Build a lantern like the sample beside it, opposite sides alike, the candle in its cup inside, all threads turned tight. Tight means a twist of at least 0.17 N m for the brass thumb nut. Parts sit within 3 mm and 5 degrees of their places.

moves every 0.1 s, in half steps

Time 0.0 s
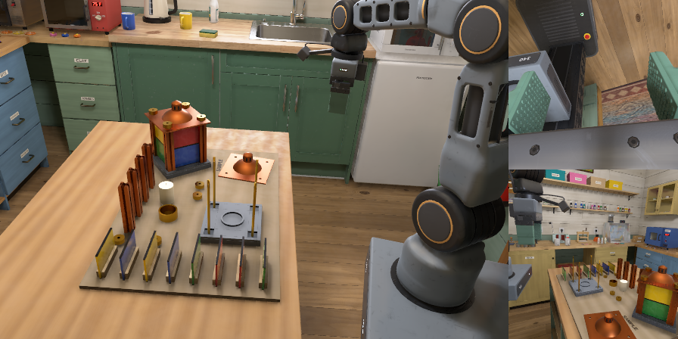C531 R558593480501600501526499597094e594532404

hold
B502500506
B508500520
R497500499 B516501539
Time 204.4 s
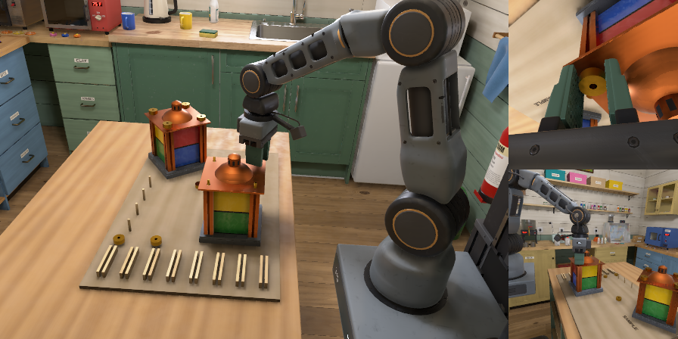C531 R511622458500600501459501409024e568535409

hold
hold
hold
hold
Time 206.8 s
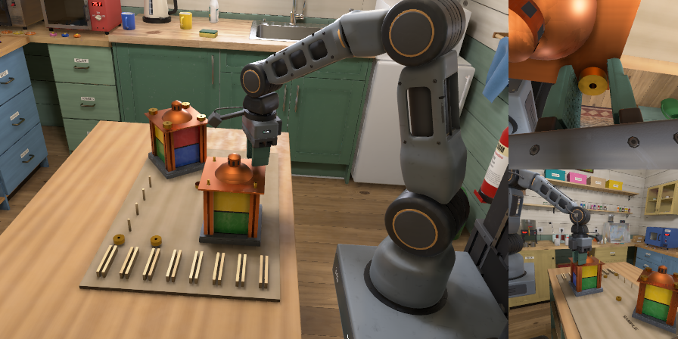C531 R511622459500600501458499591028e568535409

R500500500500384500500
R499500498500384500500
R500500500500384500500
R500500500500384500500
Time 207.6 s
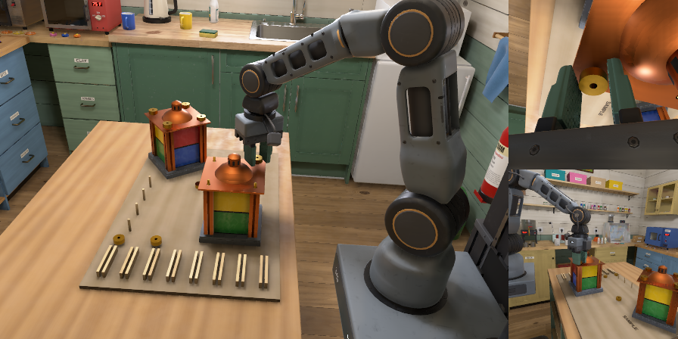C531 R511622458501600501415501448028e568535409

hold
hold
hold
hold
R500500500501508502500
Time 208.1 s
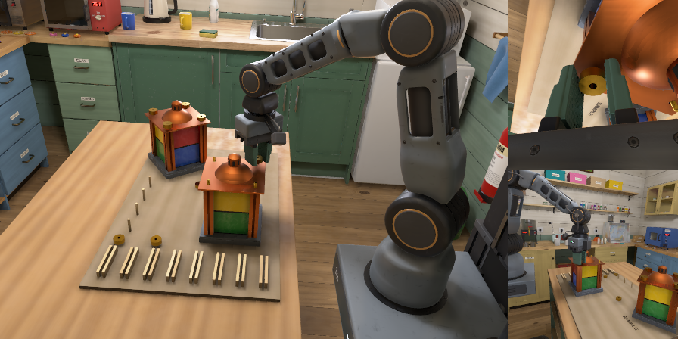C531 R511622458501600501417501444024e568535409

R500500500500548500500
R500500500500592500500
R500500500500612500500
R500500500500614500500
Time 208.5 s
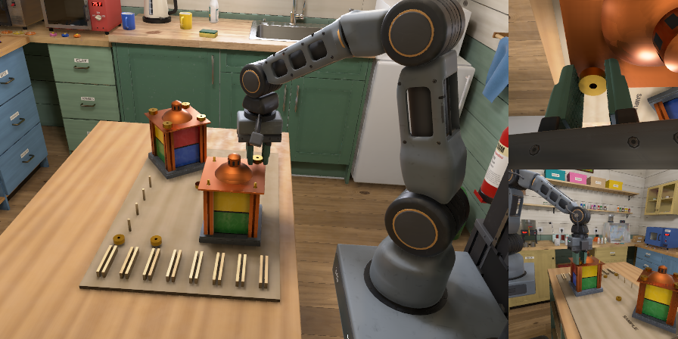C531 R511622458500600501400500499024e568535409

R500500500500616500500
R500500500500618500500
R500500500500618500500
R500500500500616500500
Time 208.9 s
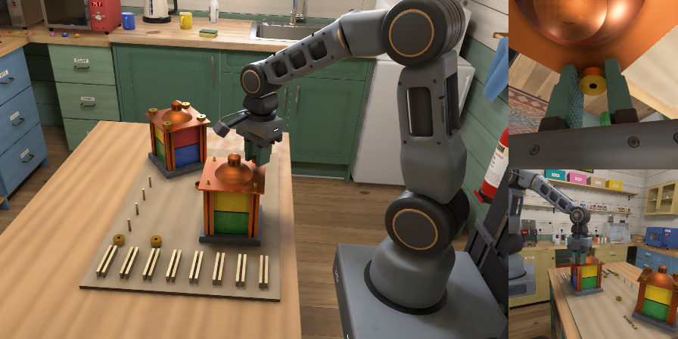C531 R511622458500600501436499577024e568535409

R500500500500616500500
R500500500500614500500
R500500500500616500500
R500500500500614500500
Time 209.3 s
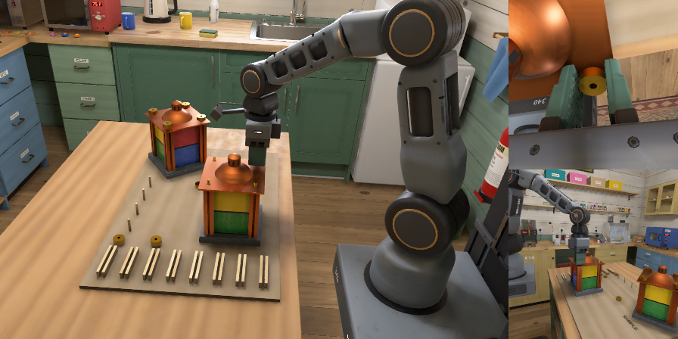C531 R511622458500600501518499598024e568535409

R500500500500614500500
R500500500500616500500
R500500500500616500500
R500500500500616500500
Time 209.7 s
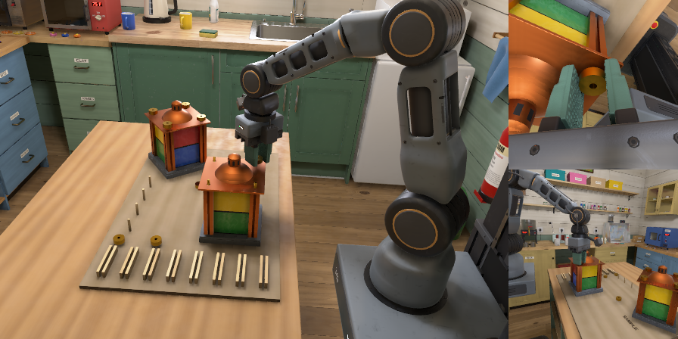C531 R511622458500600501588500548024e568535409

R500500500500614500500
R500500500500614500500
R500500500500618500500
R500500500500616500500
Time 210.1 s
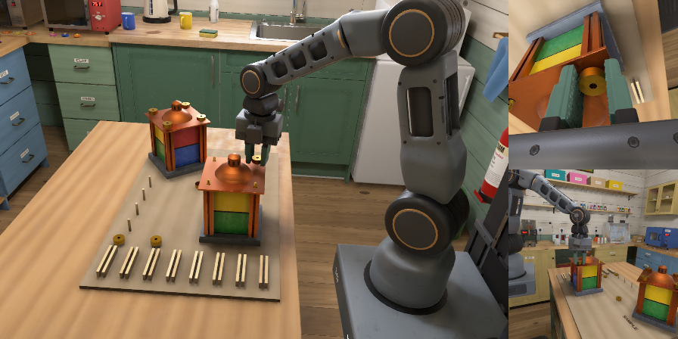C531 R511622458500600501593500463024e568535409

R500500500500614500500
R500500500500614500500
R500500500500616500500
R500500500500616500500
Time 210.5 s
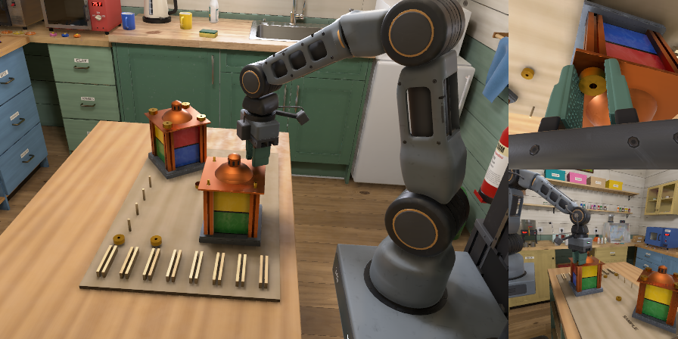C531 R511622458500600501531501405024e568535409

R500500500500616500500
R500500500500606500500
R500500500500566500500
R500500500500522500500
